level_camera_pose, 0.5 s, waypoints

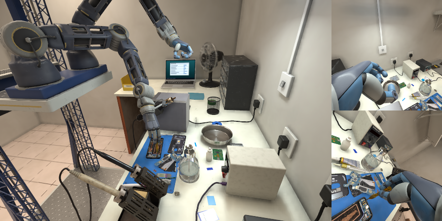R -65 414 551, 4 99 -10, 27 -11 -96, 0, tips 15 35 103, 20 46 105, 3 48 105, -9 32 49. L 72 127 787, -14 71 -69, -98 0 20, 14, tips 14 -21 91, 14 -58 92, 5 -36 62, -9 -34 55. Camera 516, -3 45 89, 100 6 0
R484603388504599490527489404000t500500500i500500500m500500500r500500500 L518532447486571431402500520014t500500500i500500500m500500500r500500500

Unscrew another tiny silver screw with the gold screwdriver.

R485603388497599489473488405000t498512495i498492497m501490495 Li501500500r500500499
